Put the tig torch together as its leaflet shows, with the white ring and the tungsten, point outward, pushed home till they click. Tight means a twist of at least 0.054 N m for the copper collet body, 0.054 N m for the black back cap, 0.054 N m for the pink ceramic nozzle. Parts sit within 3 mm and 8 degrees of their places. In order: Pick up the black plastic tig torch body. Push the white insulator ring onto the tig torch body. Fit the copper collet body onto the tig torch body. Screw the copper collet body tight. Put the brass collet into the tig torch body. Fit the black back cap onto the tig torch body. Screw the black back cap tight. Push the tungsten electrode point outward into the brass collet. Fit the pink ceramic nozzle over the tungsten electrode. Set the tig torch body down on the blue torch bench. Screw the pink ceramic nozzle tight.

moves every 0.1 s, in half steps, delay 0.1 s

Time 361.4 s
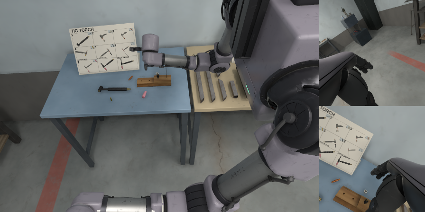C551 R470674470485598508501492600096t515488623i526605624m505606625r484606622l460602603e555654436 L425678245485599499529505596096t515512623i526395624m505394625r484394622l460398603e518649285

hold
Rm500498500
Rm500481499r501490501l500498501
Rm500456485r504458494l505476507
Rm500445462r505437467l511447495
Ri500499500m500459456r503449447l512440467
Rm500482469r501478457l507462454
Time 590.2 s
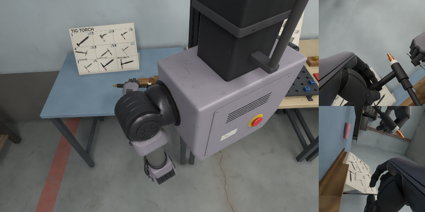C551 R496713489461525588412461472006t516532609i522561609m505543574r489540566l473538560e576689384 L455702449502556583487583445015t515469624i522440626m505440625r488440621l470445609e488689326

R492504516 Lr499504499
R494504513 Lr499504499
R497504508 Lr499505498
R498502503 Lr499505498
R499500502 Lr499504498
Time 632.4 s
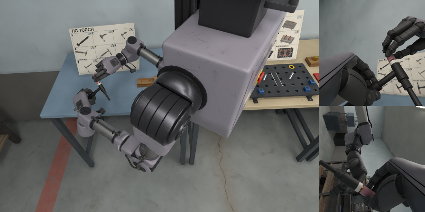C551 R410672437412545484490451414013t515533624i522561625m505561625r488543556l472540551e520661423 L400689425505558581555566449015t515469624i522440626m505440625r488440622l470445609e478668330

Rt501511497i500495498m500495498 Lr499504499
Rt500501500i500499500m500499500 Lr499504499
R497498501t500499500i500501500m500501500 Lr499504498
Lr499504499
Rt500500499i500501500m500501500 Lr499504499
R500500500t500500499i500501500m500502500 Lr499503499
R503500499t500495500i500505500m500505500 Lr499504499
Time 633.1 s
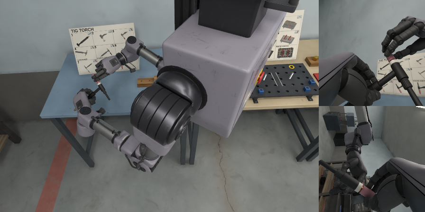C551 R410672437412545484490451414017t515530625i522562625m505562625r488543556l472540551e520661423 L400689425505558581555566449015t516469624i522440626m505440625r488440622l470445609e478668330

R504498501t501491500i501508500m500508500r500498505l500499504 Lr499504499
R509494501i501508500m500508500r500499505l501497505 Lr499504499
R517490504t500495500r500499505l501498506 Lr499505498
R527486506r500499505l500499505 Lr499505498
R536484507r500499505 Lr499504498
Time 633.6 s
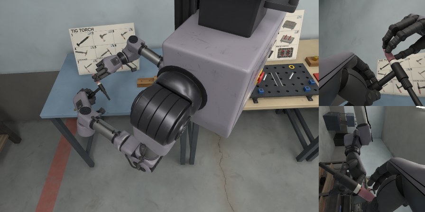C551 R412670437412545485490451413034t515522624i523571625m505571625r488542560l473538556e522662423 L400689425505558581555566449015t516469624i522440626m505440625r488441622l470445609e478668330

R537482505r500499504l500500502 Lr499504499
R534482506 Lr499503499
R524486504 Lr499503499
R511494502 Lr499504499
Lr499504499
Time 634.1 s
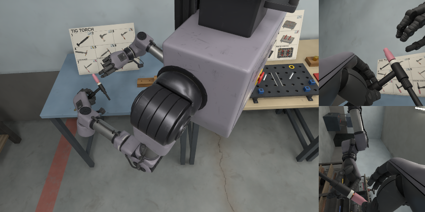C551 R421666438412546485490451413036t515521624i523572625m505572625r489540566l473538559e530665424 L401689425505558581555566449015t516469624i522440626m505440625r488440622l470445609e478668330

Lr499504499
Lr499504499
R504508508506498499500t500504500i500497500m500497500 L494488501498504506500r499504499
R513524520515494495500t500506499m500497499 L488470504494508520500r499504498
R523540534524488492500t500501500i500499500m500499500 L478452505492514533500r499505498
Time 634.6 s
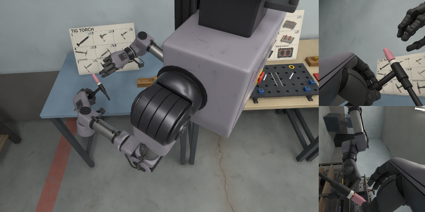C551 R422666439413546485490452413034t515522624i523571625m505571625r489540566l473538559e530665424 L400688425505559581553567448015t516469624i522440626m505440625r488441622l470445609e477668330

R533548548532484492500t500502500i500499500m500498500 L474440507491518542500r499504499
R531530551539478499500t501508499i500496499m500496499r500500499l500500499 L468428512487522552500r499503499
R522494550546470514500t500502500i500498500m500499500r500500501l500500501 L462418521484524561500r499504499
R504454541549464527500t500498500i500501500 L460414528483528563500r499504499
R488420526547464538500r500500501l500500501 L464410533480530566500r499504499
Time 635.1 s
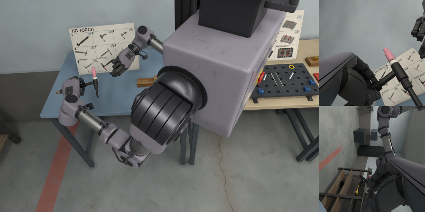C551 R430674451415550485507484402022t515530624i522567625m505567625r489540565l473538559e530662435 L392671427490566574510575434015t516469624i522440626m505440625r488441622l470445609e465663334

R475402512542466545500 L476410537481530564500r499504498
R475404510539468543500 L494414539485528559500r499505498
R477414509535472535500 L509424537486524553500r499504499
R477428506529478529500 L515434532489520546500r499503499
R476454496520486520500 L515448524493516536500r499504499
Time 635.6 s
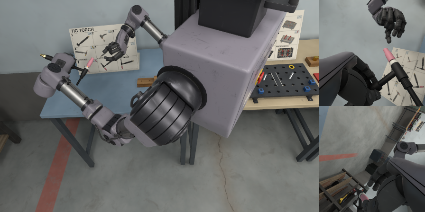C551 R424649455407525473535531411029t515525624i522569625m505568625r489540566l473538560e520653444 L387648437469566569452552429015t516469624i522440626m505440625r488441622l470445609e453652349

R476484486508494510500 L511462517495512526500
R481502485502498504500 L508476510497508515500
R491504492 L504488505498504506500
hold
hold
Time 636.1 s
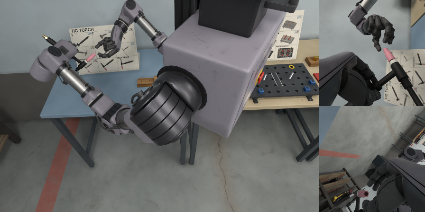C551 R419643453407518468537543418029t515525624i522569625m505568625r489540566l473538560e513650442 L389639441462561570435536433015t516469624i522440626m505440625r488441622l470445609e453647356

hold
hold
R493502496
R487504491
R480506487
R478510483
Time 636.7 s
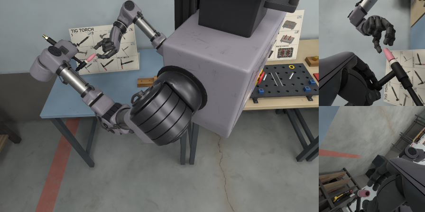C551 R417644452407518468537543417029t515525624i522569625m505568625r489540566l473538560e512650441 L389639441463561570435536433015t516469624i522440626m505440625r488441622l470445609e453647356

R474512481498500499500
R474510481
R478508483
R481506485
R487504491
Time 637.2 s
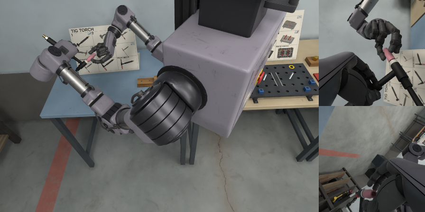C551 R411647447407519468537542417029t515525624i522569625m505568625r489540566l473538560e507649436 L389639441463561570435536433015t516469624i522440626m505440625r488441622l470445609e453647356

R490504493
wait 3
R500500500
Rt500501500i500499500m500498500
Rt500504500i500496500m500495500
hold
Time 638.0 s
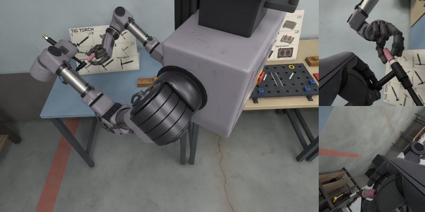C551 R409648445407519468537542417029t515525624i522569625m505568625r489540566l473538560e506648434 L389639442463561570435536433015t516469624i522440626m505440625r488441622l470445609e453647356

Rt500504500i500496500m500495500
Rt500503500i500495500m500495500
Rt500503500m500495500
Rt500503500i500495500m500495500
Rt500499500i500495500m500500499
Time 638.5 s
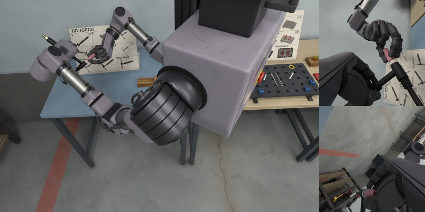C551 R409648445407519468537542417017t515530624i522562625m505561626r489540566l473538560e506648434 L389639442463561570435536433015t516469624i522439626m505440625r488441622l470445609e453647356

Rt500502500i500499500m500498499
Rt501508498i500498499m500496498r500500498l500500498
Rt501511497i500497498m500495498r500500497
Rt501509497r500500497l500500497
Rt500509498i500496499m500494498r500500497
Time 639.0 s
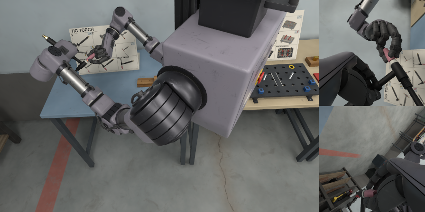C551 R409648445407519468537542417014t515531624i522561625m505560625r489540565l473538558e506648435 L389639442463561570435536433015t516469624i522439626m505440625r488441622l470445609e453647356

R500498500497502498500r500500497l500500498
R500498500492504494500r500500497l500500498
R500500500484506487500r500500497l500500498
R498498499476510482500
R498496499464516471500t501508498r500501497l500501498
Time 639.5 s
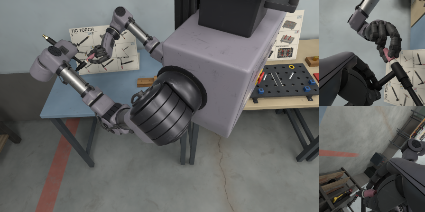C551 R409648445407521469537534414014t515531624i522560625m505560626r489540560l473538555e506648435 L389639442463561570435536433015t516469624i522440626m505440625r488441622l470445609e453647356

R498496499452522461500
R498494499435528450500
R497494501423532439500t501509497m500493497r500501499l500501498
R497496501419534437500t501510497i500495498r500501499
R497494501418536436500t501512497m500492497r500501499
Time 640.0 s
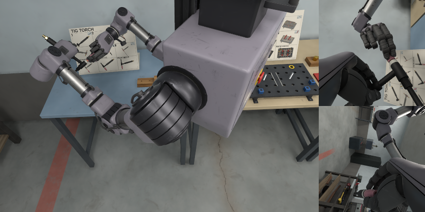C551 R409647445415544472517472405014t515531624i522560625m505560626r488541557l473539553e508648438 L389639442463561570435536433015t516469624i522440626m505440625r488441622l470445609e453647356

R496496502419536434500r500501499l500501499 Lt504462481r499504499
R495496504419536434500
R495498504418536436500t502513496
R496500502416536435500
R497502505419534434500 Lr499504499
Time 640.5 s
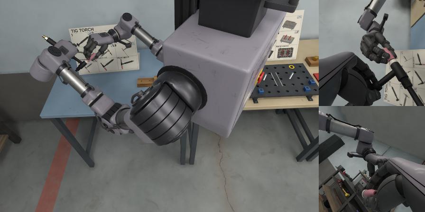C551 R409647445437562453455422457013t515531624i522560625m505559626r488543556l472540551e513653436 L389639442463561570435537433015t516469624i522440626m505440625r488441622l470445609e453647356

R497502505420534435500 Lr499504498
R496502502419536434500 Lr499504498
R496504502419536434500 Lr499504498
R498506503417536433500 Lr499503499
R499506502419534434500
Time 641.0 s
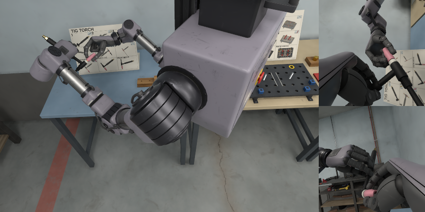C551 R408647446452547426413462532013t515532624i522560625m505560626r488543556l472540551e515657427 L389639441463561570435536433015t516469624i522439626m505440625r488441622l470445609e453647356

R500506500420534435500
R500506500419534434500 Lr499504499
R500506500416534431500 Lr499504499
R501504498417534433500t500512496m500491496 Li498522490r499504499
R502502497417534433500 Lr499505498
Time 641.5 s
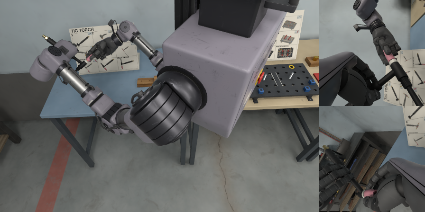C551 R408647446444514418434552554013t515532624i522560625m505560626r488543556l472540551e511657421 L389639441463561569435536433015t515469624i522439626m505440625r488441622l470445609e453647356

R502502497419532434500
R502502497419532434500
R503500495419534434500 Lr499505498
R503498495424532438500 Lr499504498
R502498497429528444500 Lr499504499
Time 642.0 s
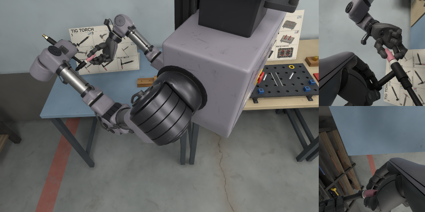C551 R408648446421497438496600501013t514531624i522560625m505560626r488543556l472540551e506653424 L389639442462561569435536433015t515469624i522439626m505440625r488441622l470445609e453647356

R501496498443522455500 Lr499504499
R502496497459516468500 Lr499504499
R501496498477508485500t502512497i500496499 Lr499505498
Lr499505498
R499498502500500500500 Lr499504498
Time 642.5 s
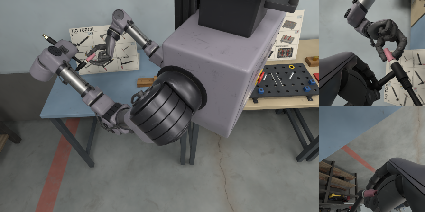C551 R409648445411503455527584453013t514531624i522560625m505560626r488543556l472540551e505650429 L389639442463561570435536433015t515469624i522439626m505440625r488440622l470445609e453647356

Lr499504499
Lr499503499
Rt501509497i500496499m500493496 Lm500512494r499503499
R499500502502498504500t500503499i500499500m500497499 Lt505462481r499504499
R499500502507496507500t500499500i500501500m500501500 Lr499504499
